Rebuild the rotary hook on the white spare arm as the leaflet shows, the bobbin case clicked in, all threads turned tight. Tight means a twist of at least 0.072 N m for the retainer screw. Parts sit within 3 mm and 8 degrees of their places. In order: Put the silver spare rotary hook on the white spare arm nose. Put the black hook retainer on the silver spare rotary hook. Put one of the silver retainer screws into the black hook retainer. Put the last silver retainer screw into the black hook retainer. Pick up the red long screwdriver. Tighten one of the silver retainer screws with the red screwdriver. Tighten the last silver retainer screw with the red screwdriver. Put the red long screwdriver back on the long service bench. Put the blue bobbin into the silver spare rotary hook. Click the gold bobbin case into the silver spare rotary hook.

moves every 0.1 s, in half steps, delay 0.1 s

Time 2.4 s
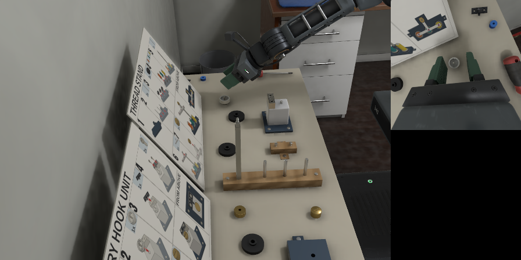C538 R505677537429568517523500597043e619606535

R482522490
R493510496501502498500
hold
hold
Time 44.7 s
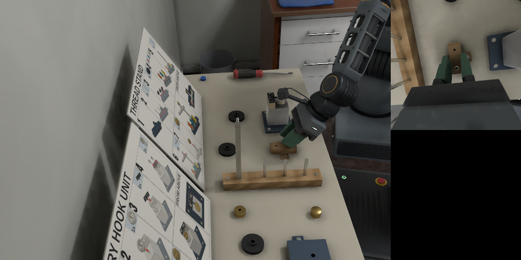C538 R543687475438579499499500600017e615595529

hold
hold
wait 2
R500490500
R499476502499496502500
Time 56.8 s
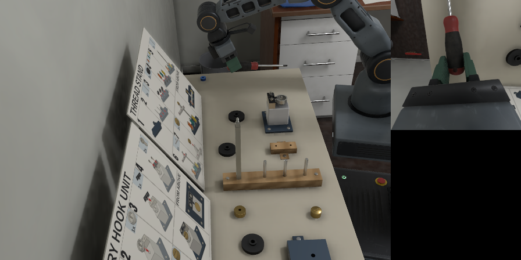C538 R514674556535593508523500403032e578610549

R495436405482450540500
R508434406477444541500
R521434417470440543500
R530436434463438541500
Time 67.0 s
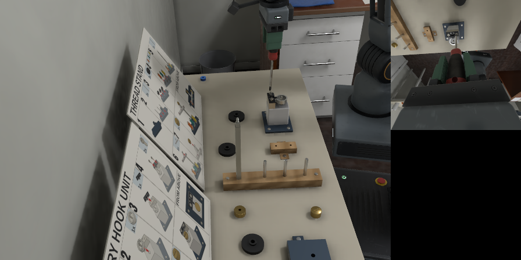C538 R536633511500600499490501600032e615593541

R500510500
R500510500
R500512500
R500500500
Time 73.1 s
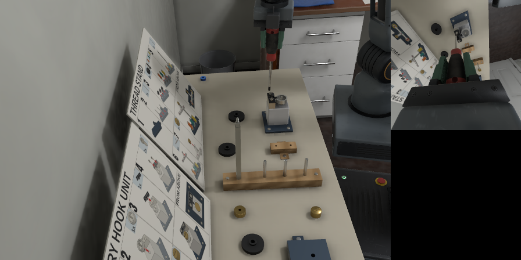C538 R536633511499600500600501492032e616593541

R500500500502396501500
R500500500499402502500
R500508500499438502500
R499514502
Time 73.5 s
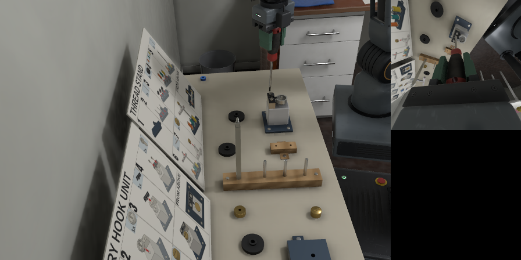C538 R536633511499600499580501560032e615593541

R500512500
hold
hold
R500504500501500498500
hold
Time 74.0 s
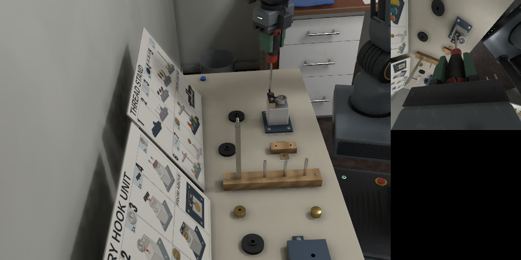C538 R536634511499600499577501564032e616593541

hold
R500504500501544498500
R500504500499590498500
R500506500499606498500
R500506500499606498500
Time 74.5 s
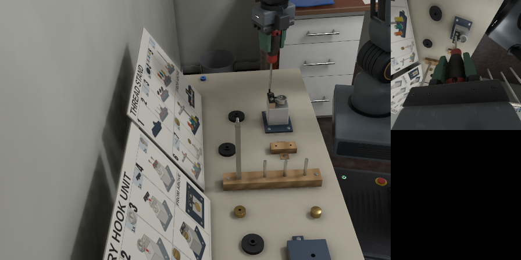C538 R536634511499600499593501536032e616593541

R500506500499606498500
R498506499499606498500
R498506499499608498500
R498506499499608498500
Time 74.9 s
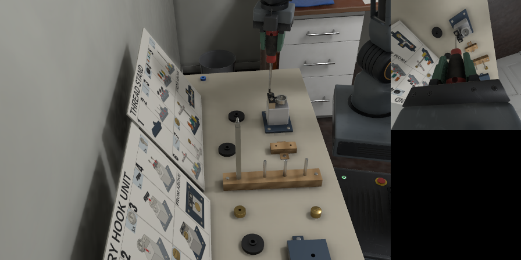C538 R536634511499600499591501459032e616593541

R498506499498606499500
R498506499500606500500
R498506501500608500500
R498506501499608498500
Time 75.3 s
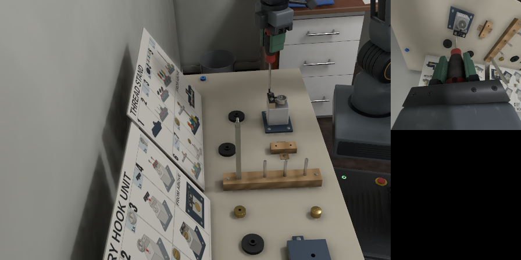C538 R536634511499600500534500406032e616593541

R499506502499606498500
R499506502501608498500
R499506502501606498500
R499506502501608498500
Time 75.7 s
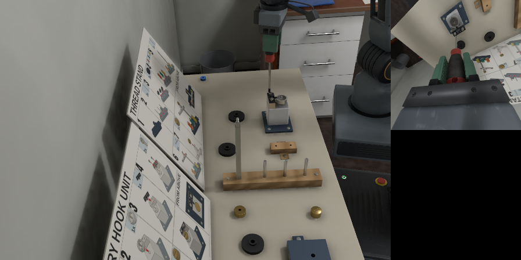C538 R536634511499600499457499410032e616593541

R499506502501606498500
R500506500501608496500
R500506500501606496500
R500506500499606498500
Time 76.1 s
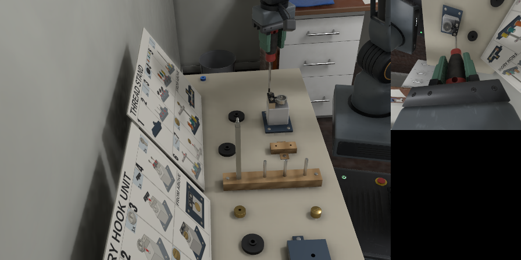C538 R536634511499600500405499469032e616593541

R502506501499608498500
R500506500499608498500
R501506498497606497500
R501504498497598497500
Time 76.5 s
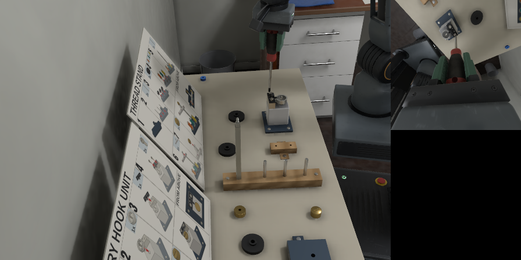C538 R536634511499600500411499546032e616593541

R501498498497564497500
R501490498499518498500
R499488502500460500500
R500494500501416502500
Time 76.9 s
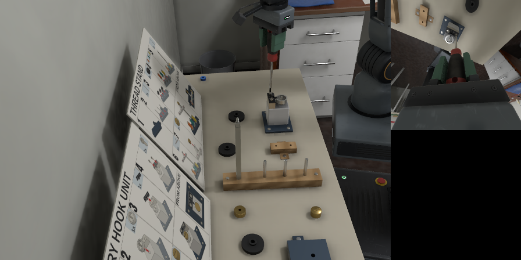C538 R536633511500600500440501580032e615593541

R500500500501400502500
R500500500502398501500
R499500502502396501500
R500500500499396502500
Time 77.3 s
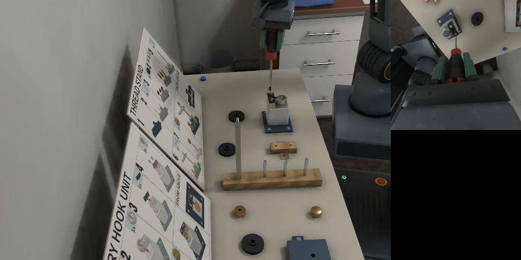C538 R536633511500600500403500523032e615593541

R500498500499396502500
R500498500501394502500
R500500500502396501500
R500500500502396501500
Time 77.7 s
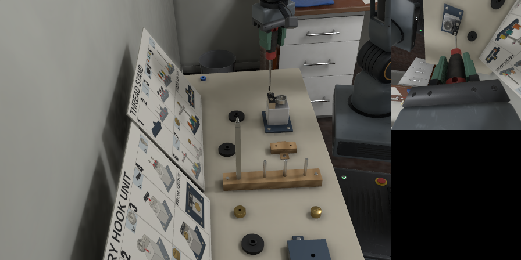C538 R536633511500600500416500446032e615593541

R500500500501394502500
R500500500501394502500
R500498500501396502500
R500500500502396501500
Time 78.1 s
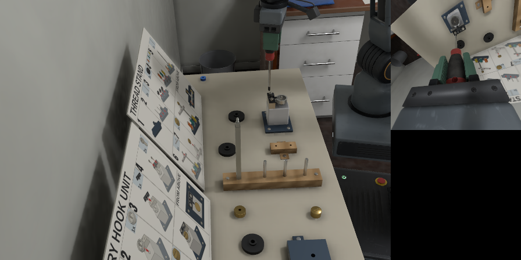C538 R536633511499600500480500402032e616593541

R500500500502394501500
R500500500501394502500
R499498502501396502500
R499498502502396501500
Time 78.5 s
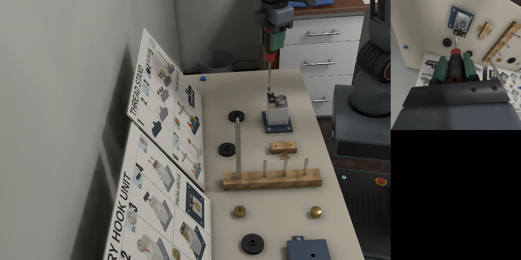C538 R536633511499600500556501417032e616593541

R500500500502394501500
R500500500501394502500
R500500500501396502500
R500500500502394501500
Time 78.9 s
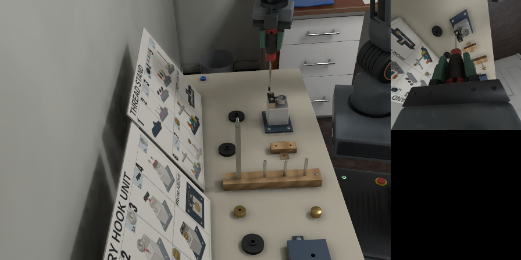C538 R536633511499600500598501482032e616593541

R500500500502396501500
R500500500499404502500
R500508500499440502500
R500514500500478500500
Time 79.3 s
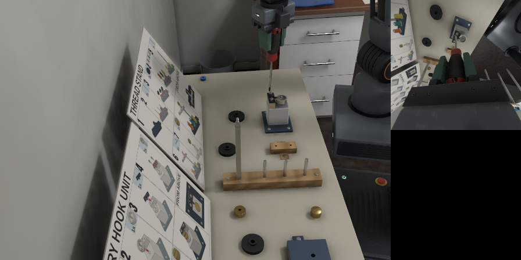C538 R536633511499600499583501556032e616593541

R502510501
hold
hold
hold
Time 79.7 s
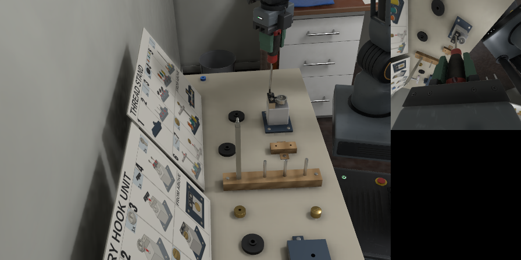C538 R536634511499600499577502564032e616593541

R500506500501546498500
R500506500501590498500
R498506499499604498500
R498506499499606498500
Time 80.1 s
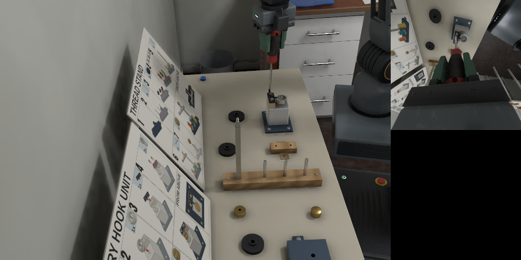C538 R536634511499600499596501527032e616593541

R498506499499608498500
R500506500499608498500
R500504500499606498500
R502500501499604498500
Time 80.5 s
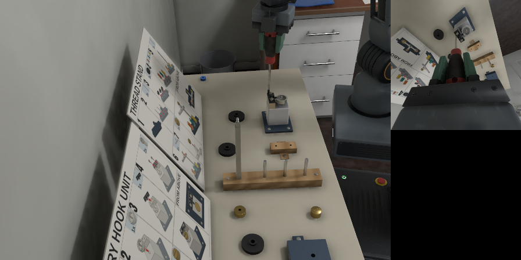C538 R536635511498600500586501449032e616593541

R502500501497604497500
R502500501497606497500
R502500501497606495500
R502500499497606495500
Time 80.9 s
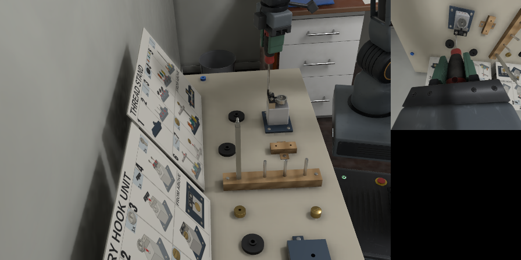C538 R536635511498600500523501403032e616593541

R502500499497604497500
R502500499497604497500
R502500501497604495500
R502500501497604495500
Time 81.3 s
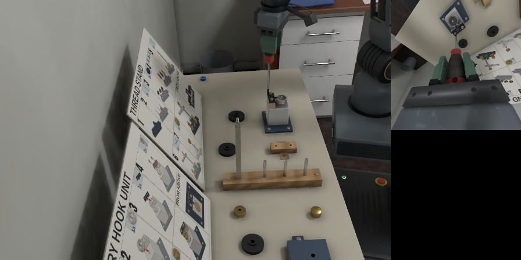C538 R536635511498600501447500415032e616593541

R502500499497606495500
R502500499497604497500
R502500499497604497500
R502498499497606497500
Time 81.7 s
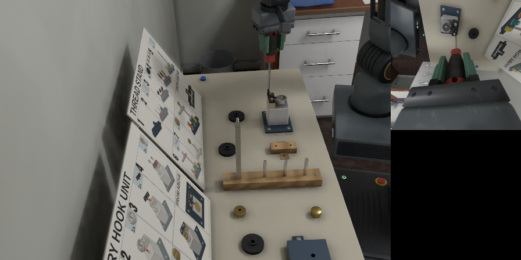C538 R536635511498600501402499479032e616593541

R502500499495606494500
R502500499495604494500
R502500499495604496500
R503498497495598496500
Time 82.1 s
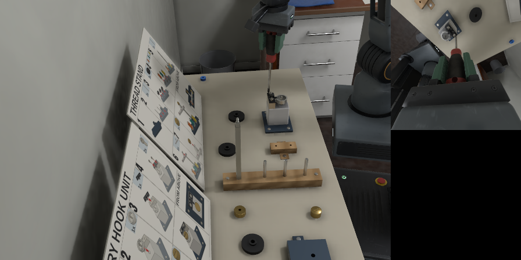C538 R536635511499600501417498555032e616593541

R503492497495560496500
R501484496495514496500
R501488496497458497500
R500496500502416501500
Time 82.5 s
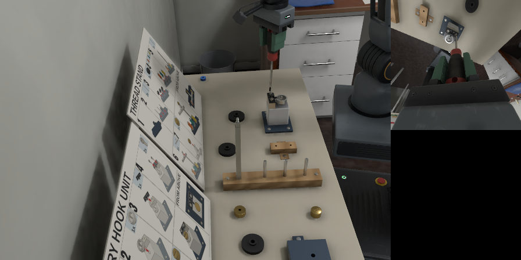C538 R536633511500600499437501578032e616593541

R500498500501400502500
R500498500501396502500
R499500502501394502500
R499500502502394501500
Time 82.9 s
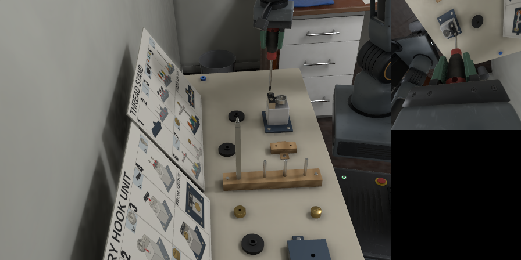C538 R536633511500600500401500513032e615593541

R499500502502394501500
R500500500501394502500
R500498500501396502500
R500498500502396501500
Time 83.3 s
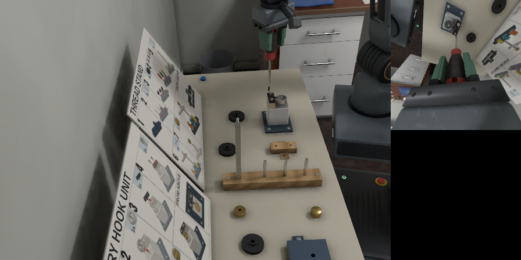C538 R536633511499600500421500438032e616593541

R500500500502394501500
R500500500500394500500
R500498500499394502500
R498500499501396502500
